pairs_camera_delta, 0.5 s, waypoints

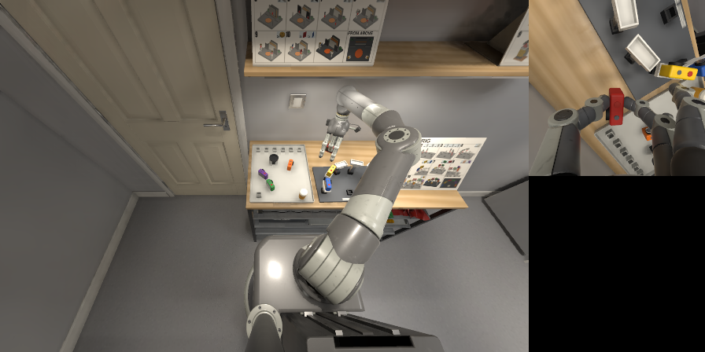R 384 -165 1002, 2 69 73, -53 62 -58, 18, tips 0 -23 175, 30 95 176, 0 19 177, -30 96 176. Base. Camera 889, 0 -55 -84

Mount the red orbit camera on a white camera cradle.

position x=+10 y=+20 z=-25 rotation rx=+0.3 ry=+28.6 rz=+44.0 grip=-15 thumb thumb_x=+0 thumb_y=+16 thumb_z=-6 index index_x=+0 index_y=+0 index_z=+0 middle middle_x=+0 middle_y=-22 middle_z=-9 ring ring_x=+0 ring_y=+0 ring_z=+0 | base forward=+0 left=+0 turn_left=+0.0
